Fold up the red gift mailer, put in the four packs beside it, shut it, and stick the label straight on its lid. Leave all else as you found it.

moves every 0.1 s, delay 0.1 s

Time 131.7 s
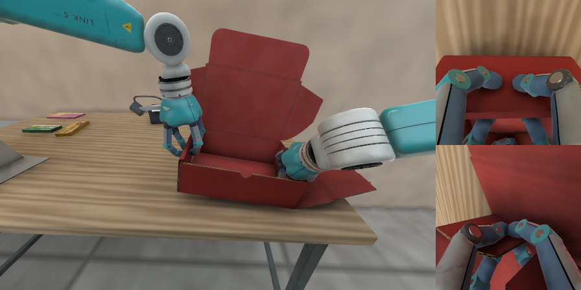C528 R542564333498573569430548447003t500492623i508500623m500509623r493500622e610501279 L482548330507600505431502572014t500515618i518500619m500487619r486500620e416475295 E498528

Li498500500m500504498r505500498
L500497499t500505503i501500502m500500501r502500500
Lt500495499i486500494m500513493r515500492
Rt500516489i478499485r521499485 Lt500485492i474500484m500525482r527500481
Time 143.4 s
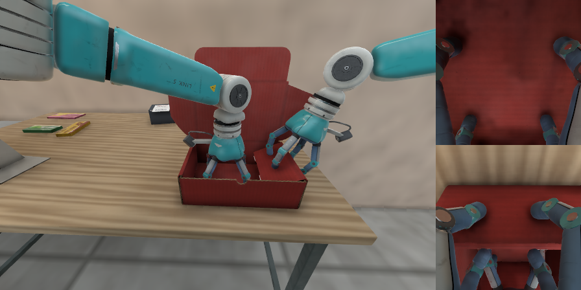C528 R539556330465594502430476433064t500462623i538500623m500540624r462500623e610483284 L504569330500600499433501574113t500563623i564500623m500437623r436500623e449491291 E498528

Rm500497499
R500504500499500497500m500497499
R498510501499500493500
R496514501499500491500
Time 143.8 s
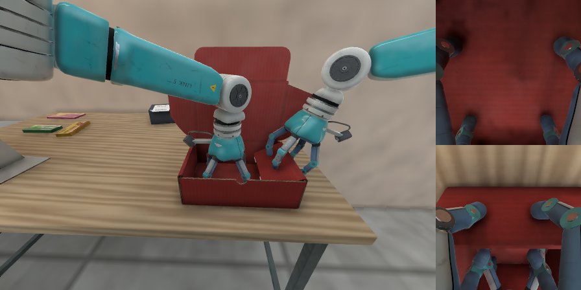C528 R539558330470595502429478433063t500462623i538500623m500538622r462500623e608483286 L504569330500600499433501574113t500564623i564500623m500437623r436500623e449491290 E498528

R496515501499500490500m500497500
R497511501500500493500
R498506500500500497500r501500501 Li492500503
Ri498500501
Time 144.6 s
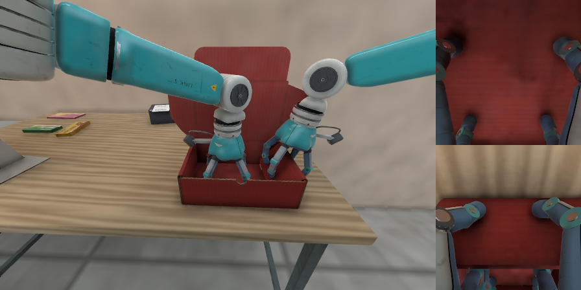C528 R538562330480598501427486434060t500462623i539500624m500536623r464500623e603484288 L504569330500600499433501574113t500563623i564500624m500437623r436500623e450491290 E498528

Rt500531487i457500478m500460479r541500478
Rm500474486r527500485 Lm500500499
Rt500525488i463500479m500478488r523500486
Li491500501
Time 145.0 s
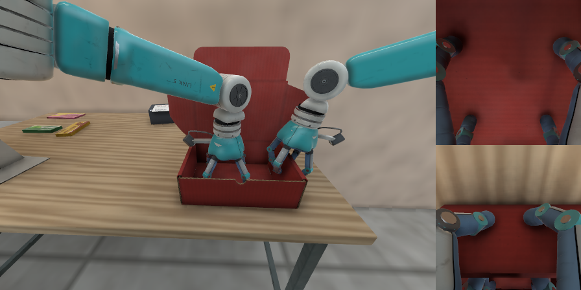C528 R539563330481598501427486433030t500473620i529500621m500516616r484500617e603484288 L504569330500600499433500574113t500563623i564500623m500437623r437500623e449491290 E498528

Lt500501500
R494498500 Lm500500501
R495499500 Li490500502
R496499500
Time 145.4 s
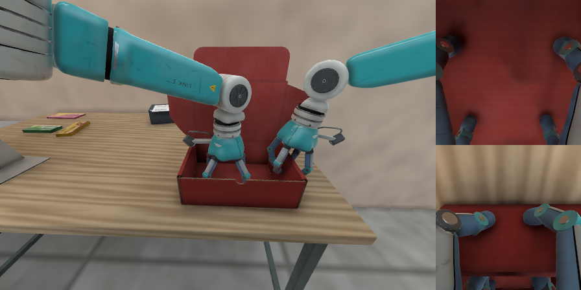C528 R539563330480598501427486433029t500473621i529500622m500516617r484500618e603484288 L504569330500600499433500574113t500563623i564500623m500437623r437500623e449491291 E498528

R497499500
R498499500 Li489500503
R499498500
hold
R501498500500500502500 Lr502500501
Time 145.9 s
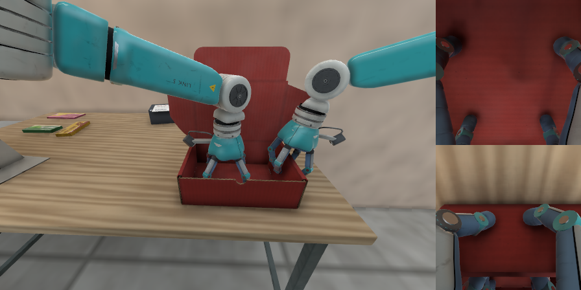C528 R539563330480598501427485433029t500474621i528500622m500516617r484500618e604484288 L504569330500600499433501574113t500563623i564500623m500437623r437500623e449491290 E498528

R502498500500500505500
R502498500501500508500 Li488500502
R501497500501500510500t500518490i469500480r523500485 Lm500499500
R500496501501500511500t500514492i473500482r520500486
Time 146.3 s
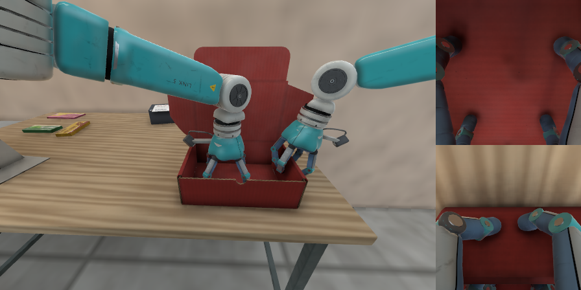C528 R541563330473596501428481433013t500485617i518500619m500511616r489500616e608486285 L504569330500600499433501574113t500564623i564500623m500437623r437500623e449491290 E498528

R500495501501500511500t500511494i476500485r518500488 Lt500499500
R500495501501500512500
R501495501501500512500m500482487r519500486
R501497501m500481485r520500484 Li487500502
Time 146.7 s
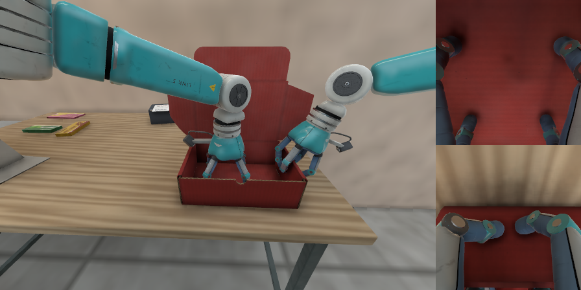C528 R542562330459591502432471433014t500485617i518500619m500513618r487500618e613489281 L504569330500600499433501574113t500563623i564500623m500437623r437500623e449491290 E498528

R500500501500501502500
R500504501500501498500t500510494m500479483r521500483
R500507501500501496500 Lr502500501
R500509501500500497500
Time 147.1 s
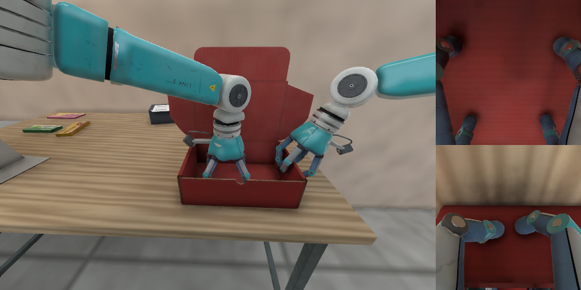C528 R542563330461592502431472433014t500485617i518500618m500512618r488500618e612488282 L504569330500600499433501574113t500563623i564500623m500436623r436500623e449491291 E498528

R500509501499500499500 Li487500503
Rt500511495m500482487r519500486
hold
Li488500503m500500501
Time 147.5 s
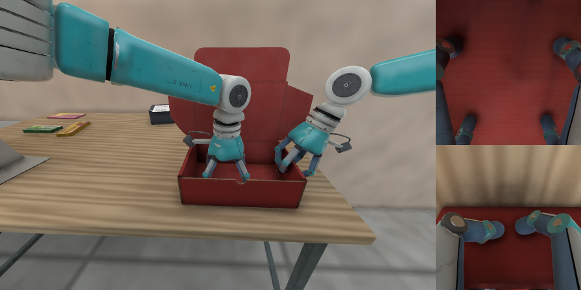C528 R542563330463593502430474433014t500485616i518500618m500512617r488500617e611488283 L504569330500600499433500574114t500563623i563500623m500436623r436500623e449491291 E498528

R500508501500500500500t500508496i479500488m500485490r516500489 Lr504500501
R500507501500500498500t500506498i482500491m500488492r513500492
R500507501499500497500t500504499i484500493m500490494r511500494 Lm500501500
R499506501499500497500t500503499i486500493m500492494r509500494
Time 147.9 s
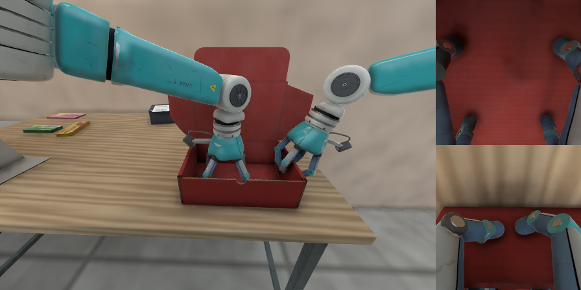C528 R542563330467594502430477433014t500485617i518500618m500512617r488500617e610487284 L504569330500600499433501574113t500563623i563500623m500436624r436500623e450491291 E498528

R499501501499500494500t500502500i487500494m500493496r508500495
R500493500499500489500i489500495m500494497r507500496 Lr505500501
R501483500500501487500t500501500m500496498r505500497e489480510
R501474499501501488500i491500496e490476509 Li488500502
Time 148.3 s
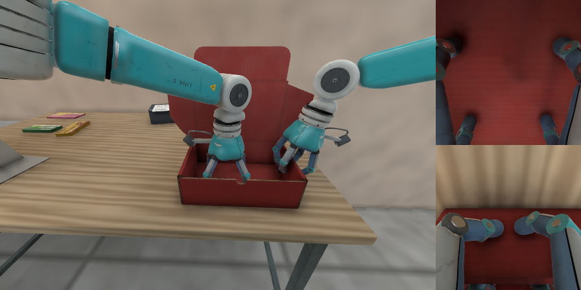C528 R542560330481598501427487433015t500484618i517500618m500512618r488500618e606483287 L504569330500600499433501574113t500563623i564500623m500436623r437500623e449491290 E498528

R501467498502501490500t500501500i494500498m500497498r504500498e494474506
R501462497503501492500t500499500i497500499m500498498r503500498
R501470497503500495500i499500500m500499499r502500499
R500489498t500503500i494500498m500496499r505500499 Lm500502500
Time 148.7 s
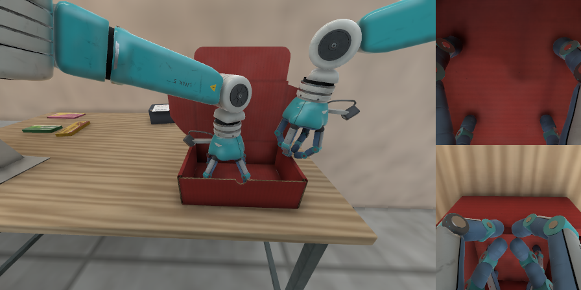C528 R542547329493600506425499434014t500484618i514500618m500511616r490500616e604473289 L504569330500600499433501574113t500563623i564500623m500436623r436500623e449491290 E498528

Rt500503501i495500499m500497501r503500500 Li487500502
Rt500493506i510500506m500512507r487500507
Rt500491505
Rr487500505 Lt500501500
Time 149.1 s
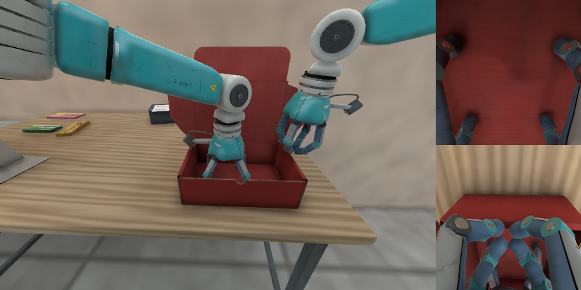C528 R542547329493600506425499433024t500480622i518500622m500517621r483500622e604473289 L504569330500600499433500574113t500563623i564500623m500436623r436500623e449491290 E498528

Lm500502501
Ri502500500
Lr505500501
L500499500500500500500
hold
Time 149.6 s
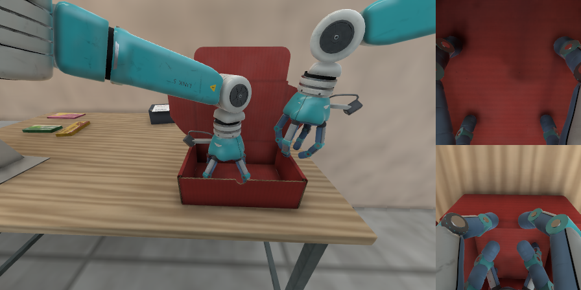C528 R542547329493600505425499433032t500477623i523500623m500522623r477500623e604473289 L504569330500600499433501574114t500564623i563500623m500436623r436500623e449491290 E498528

Lm500501500
Li494500501m500499500r500500501
Li495500501r499500500
Li497500501
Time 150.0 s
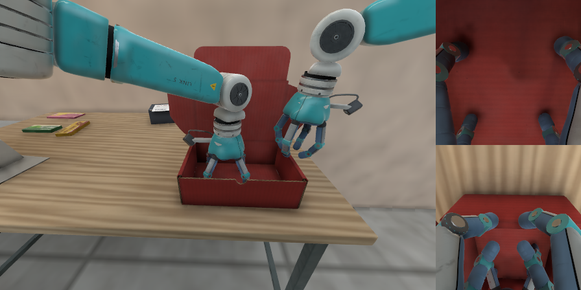C528 R542547329493600505425498433032t500477623i523500623m500522623r477500623e604473288 L504569330499600499433501574113t500564623i557500624m500437624r440500624e449490290 E498528

R500500500 Li498500501r498500500
R500500501 Li499500501
Li500500501r498500499
Li501500500
Li502500499
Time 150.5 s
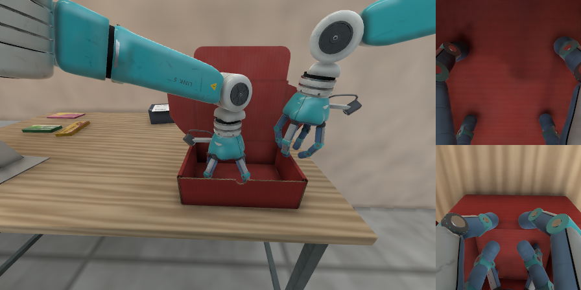C528 R542547329493600505425498433032t500477623i523500623m500522623r477500623e604473288 L504569330499600499433501574113t500564623i558500624m500437624r437500623e450490290 E498528

Li503500499r499500500
R500499499t500505500i495500500m500495500r505500500 Li504500499
Li505500499
Rt500505500m500495500 Li505500499
Rt500505500i495500500m500494500r505500500 Li506500499
Rt500505500i495500500m500495500r505500500
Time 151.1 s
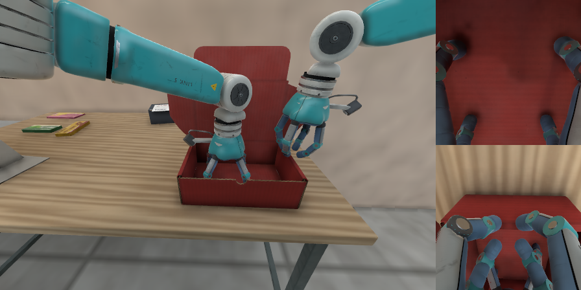C528 R542547329493600505425498433022t500482623i519500623m500518623r482500623e604473288 L504569330500600499433501574114t500564623i562500623m500437624r436500623e449491290 E498528

Rt500505500i495500500m500494500r505500500 Li501500500
Rt500505500i495500500m500494500r505500500
Rt500505500i495500500m500494500r505500500 Lm500500499
Rt500505500i495500500m500494500r505500500 Lr501500500
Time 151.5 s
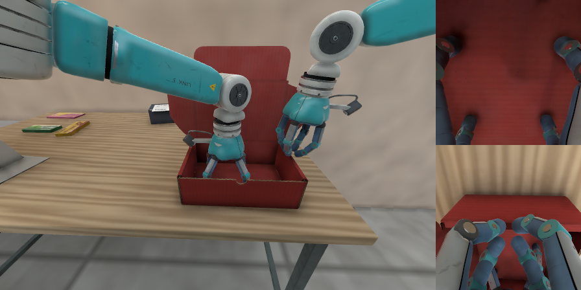C528 R542547329493600505425498433010t500488623i513500623m500512624r487500623e604473288 L504569330500600499433501574114t500564623i564500623m500437623r436500623e449491290 E498528

Rt500505500i494500500m500494500r505500500 Li499500500
Rt500505500i494500500m500494500r506500500 Lt500499500
Rt500505500i494500500m500495499r506500500
Rt500504499i495500499m500497498r505500499
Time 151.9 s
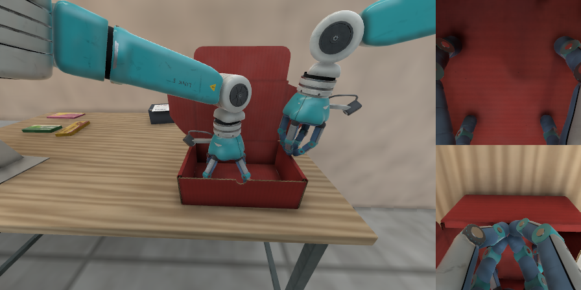C528 R542547329493600505425498433001t500493624i509500624m500507625r491500624e604473288 L504569330500600499433501574113t500564623i564500623m500437623r436500623e449491290 E498528

Rt500506497i491500495m500490495r508500495
Rt500506497i491500495r509500495 Li498500501m500500501
Rt500506497
Ri491500496
hold
R500500499
R500504499 Li498500501
R500509499
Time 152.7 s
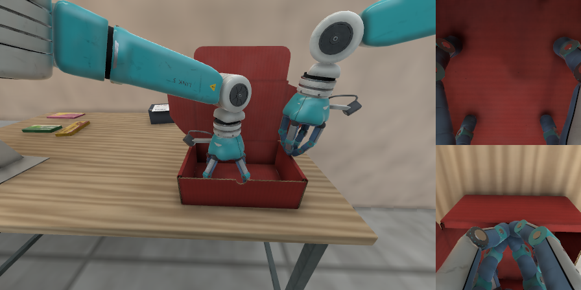C528 R542548329493600505425498433000t500494624i508500625m500506625r492500624e604473289 L504569330500600499433501574113t500563623i564500623m500436623r437500623e449491290 E498528

R500511499i492500495r508500496
R501513499m500492496 Li498500500
R501514500t500505497i492500496
hold
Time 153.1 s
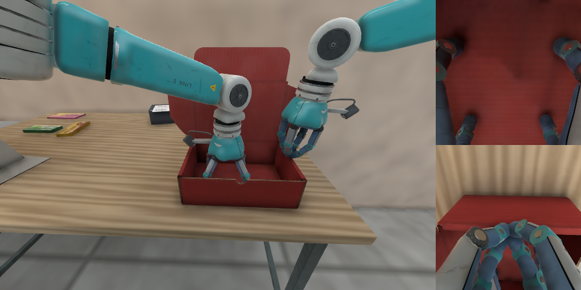C528 R542549330493600506426499433000t500494624i508500624m500505624r492500624e604474289 L504569330500600499433500574113t500563623i563500624m500437623r437500623e449491291 E498528

R501513500500501499500r507500496
Ri493500497m500493496
hold
R502508499t500504498i494500497m500495497r506500497
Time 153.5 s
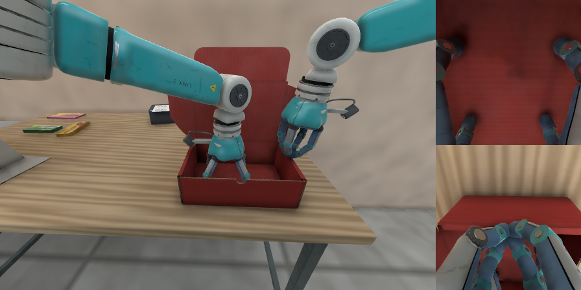C528 R542549330493600506425499434000t500494624i508500623m500505623r492500624e604474289 L504569330500600499433500574113t500563623i562500623m500437623r437500623e449491291 E498528

R503489498499500500500t500487503i511500503m500511503r490500502
R505468493t500460503i538500504m500540504r462500503 L500499501i499500500
R511455484499500498500t500445500i553500500m500555500r449500500 L500494500i499500500r499500500
R519457473497500496500t500458497i546500497m500547497r454500497 L500489499
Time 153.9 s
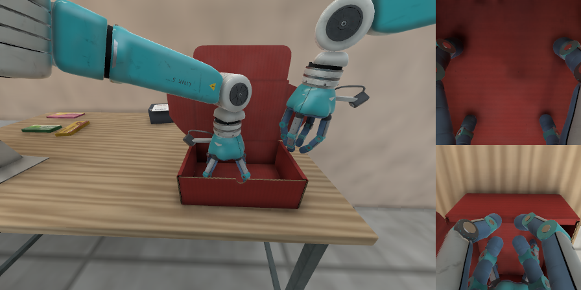C528 R544539326495600505425499434060t500461628i535500628m500534628r465500628e608468286 L504568330500600499433501575113t500563623i562500623m500436623r437500623e449490290 E498528

R523461469496500496500t500477495i528500495r472500495e522472483 L500486499i501500500
R521467471496500496500 L500488499
R512480482i504500498r496500498 L500493499
R504492494
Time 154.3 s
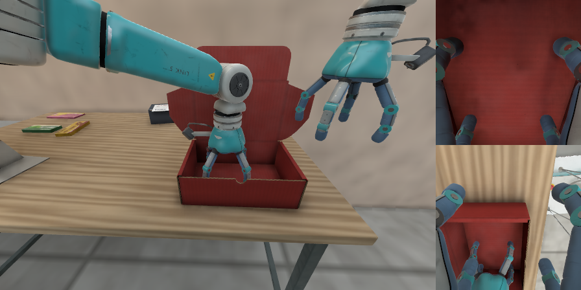C528 R552526315500600500425500434110t500438623i563500623m500562624r438500623e615459280 L504564330500600499433501574113t500563623i563500623m500436623r436500623e448488292 E498528

Ri499500500
R500499500
L499498500502500501500
L497496502508501502500
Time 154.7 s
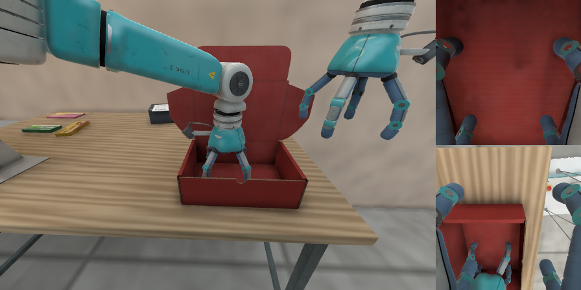C528 R552525315500600500425500434111t500438623i562500623m500562623r438500623e615459280 L504564330499600500433499574113t500563623i563500623m500436623r436500623e448487291 E498528

Rm500499500 L495494505515501504500
L494494506518501504500
L493494506518501504500
L493494506518501505500
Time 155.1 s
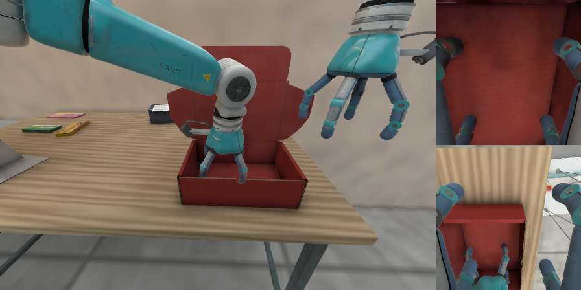C528 R552525315500600500425500434111t500438623i562500623m500562623r438500623e615459280 L502562333494597524435478573113t500563623i563500623m500436623r436500623e443482293 E498528

L494495507516501504500
L494497506510501502500
L492499506
L492500507
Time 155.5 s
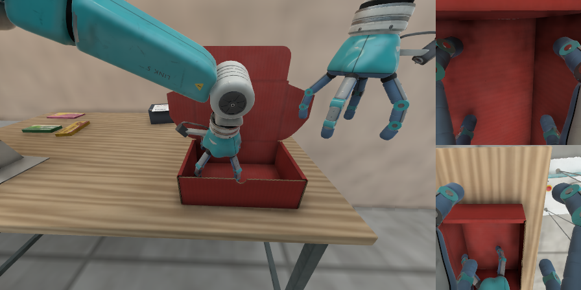C528 R552525315500600500425500434111t500438623i562500623m500562623r438500623e615459280 L499561337492592539437465569113t500563623i563500623m500436623r436500623e442479294 E498528

L490500508
L484499512
L477498517
L473498520
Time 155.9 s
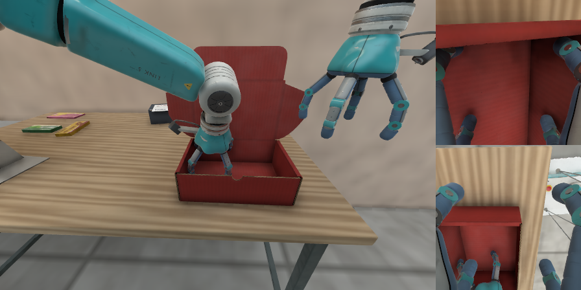C528 R552525315500600500425500434111t500438623i562500623m500562623r438500623e615459280 L492562342492592539437465569113t500563623i563500623m500436623r436500623e437479295 E498528

L473499520
L474499520
L474498520
L474498520
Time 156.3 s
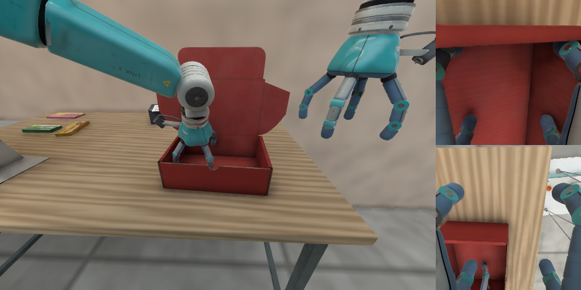C528 R552525315500600500425500434111t500438623i562500623m500562623r438500623e615459280 L481562352492592539437465569113t500563623i563500623m500436623r436500623e431480295 E498528

L474498520
L474498519
L474498519
L474498520
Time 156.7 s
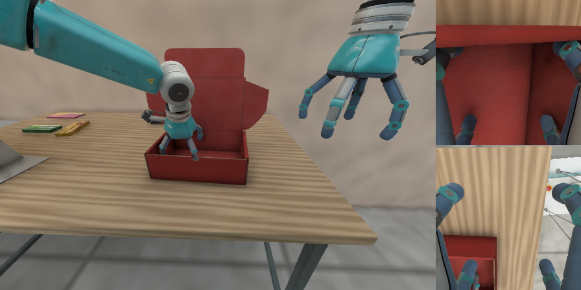C528 R552525315500600500425500434111t500438623i562500623m500562623r438500623e615459280 L470562361492592539437465569113t500563623i563500623m500436623r436500623e426481295 E498528

L474498520
L474498519
L474498519
L474498520
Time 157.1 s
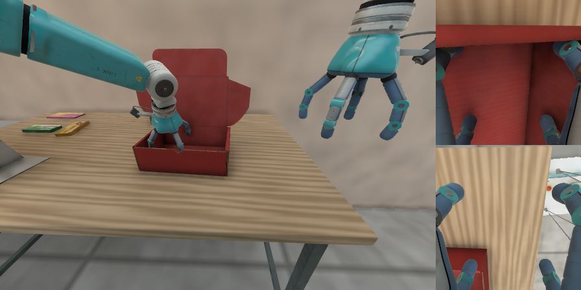C528 R552525315500600500425500434111t500438623i562500623m500562623r438500623e615459280 L458562370492592538437465569113t500563623i563500623m500436623r436500623e424484294 E498528

L475498519
L479498515
L484499511
L491499506
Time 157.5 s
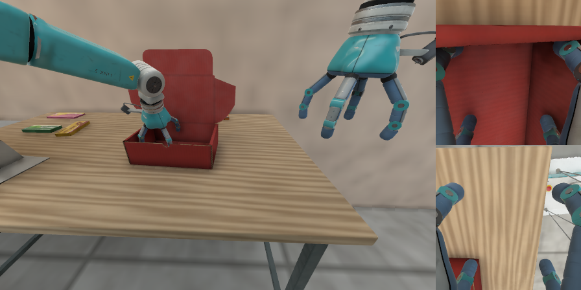C528 R552525315500600500425500434111t500438623i562500623m500562623r438500623e615459280 L449562377492592538437465569113t500563623i563500623m500436623r436500623e427487294 E498528

hold
hold
L502497498
L508491491
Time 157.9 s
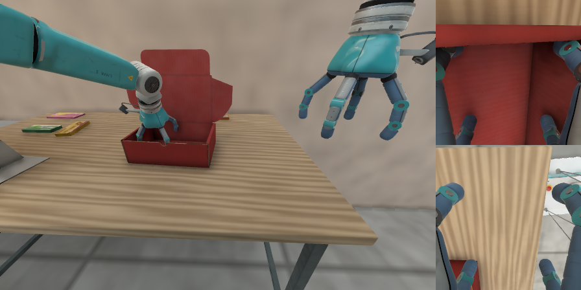C528 R552525315500600500425500434111t500438623i562500623m500562623r438500623e615459280 L449562377492592538437465569113t500563623i563500623m500436623r436500623e427487294 E498528

L514483482
L512469478
L507457479
L503451481
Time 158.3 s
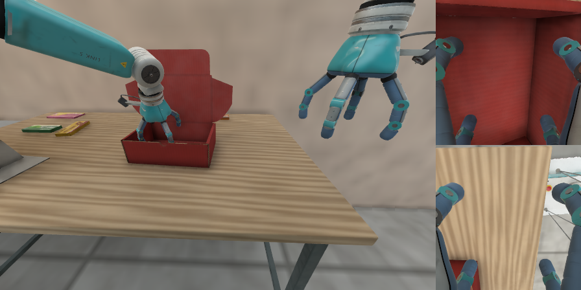C528 R552525315500600500425500434111t500438623i562500623m500562623r438500623e615459280 L453550370491592539437465569113t500563623i563500623m500436623r436500623e416475295 E498528

L501450481499500500500
L497453476497499499500e479463493
L494458469495499498500
L491462463493498498500
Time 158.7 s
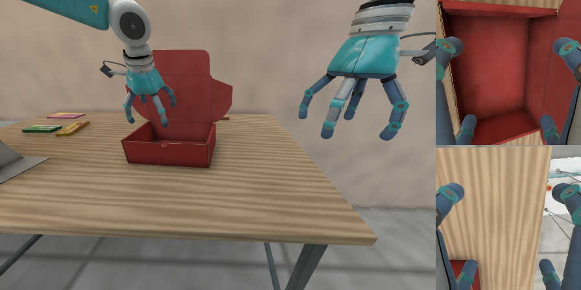C528 R552526315500600500425500434111t500438623i562500623m500562623r438500623e615459280 L452531359492593536436468570113t500563623i563500623m500437623r436500623e406460292 E498528

L490465461492498498500
L490465460492498498500
L489466460492498497500
L489466460491499497500
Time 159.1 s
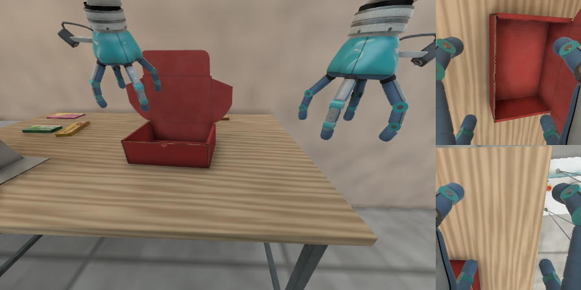C528 R552526315500600500425500434111t500438623i562500623m500562623r438500623e615459280 L447516343494596526433477571113t500563623i563500623m500437623r436500623e395450285 E498528

L489466460491499498500
L490465460492498498500
L490465460492498497500
L489466460492498497500
